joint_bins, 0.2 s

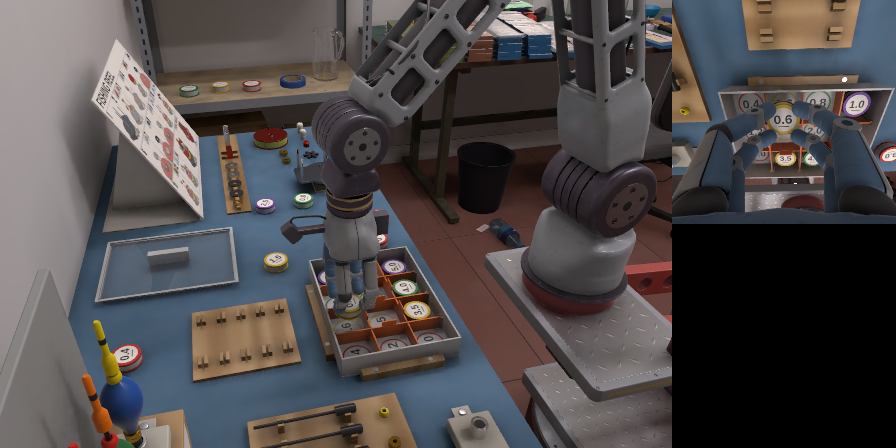R joints -7 14 122 0 44 98, 741 54 72, -1 0 -100, -1 -100 0, 17, tips 19 -16 146, 18 17 146, -18 15 146, -18 -17 147. Torso joints 262. Camera 903 634 583, -20 -82 -54, -97 24 0

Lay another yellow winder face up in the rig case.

127 133 132 126 119 131 3 128 128 128 128 128 128 128 128 128 128 128 128 128
